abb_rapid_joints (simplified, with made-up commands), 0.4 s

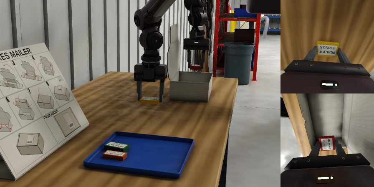R joints 94 48 -125 122 -60 -14 67, 345 -194 116, 0 0 -100, 100 4 0, 47. L joints 77 43 -110 93 -61 -11 51, 449 215 58, 0 0 -100, -100 -4 0, 68. Torso joints 836. Base. Camera 118 1529 400, 26 -94 -23, -96 -27 0
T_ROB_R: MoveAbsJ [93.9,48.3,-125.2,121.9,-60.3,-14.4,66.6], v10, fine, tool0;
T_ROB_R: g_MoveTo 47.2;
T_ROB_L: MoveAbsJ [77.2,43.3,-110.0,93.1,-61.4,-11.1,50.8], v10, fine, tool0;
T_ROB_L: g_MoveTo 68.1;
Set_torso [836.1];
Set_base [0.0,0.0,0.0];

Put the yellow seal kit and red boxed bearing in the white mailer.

T_ROB_R: MoveAbsJ [89.4,46.6,-126.1,118.1,-56.8,-16.7,64.7], v80, fine, tool0;
T_ROB_R: g_MoveTo 37.3;
T_ROB_L: MoveAbsJ [77.2,43.2,-110.0,93.0,-61.4,-11.0,50.7], v10, fine, tool0;
T_ROB_L: g_MoveTo 59.6;
Set_base [0.1,0.1,0.0];
